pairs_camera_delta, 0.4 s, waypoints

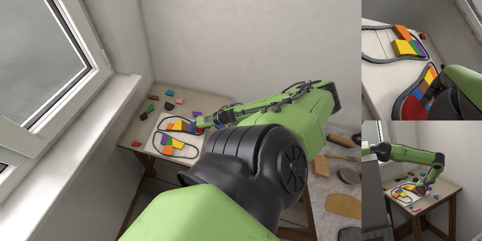R 105 39 814, -12 26 96, -99 -1 -12, 26, tips 16 18 124, 15 74 125, 6 44 68, -10 41 61. Base. Head -49 56. Camera 734, 0 -57 -82

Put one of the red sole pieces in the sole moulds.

position x=+0 y=+1 z=+2 rotation rx=+0.2 ry=+0.0 rz=+0.1 grip=-15 thumb thumb_x=+0 thumb_y=+4 thumb_z=+0 index index_x=+0 index_y=-4 index_z=-1 middle middle_x=+0 middle_y=+0 middle_z=+0 ring ring_x=+0 ring_y=+0 ring_z=+1 | base forward=+0 left=+0 turn_left=+0.0
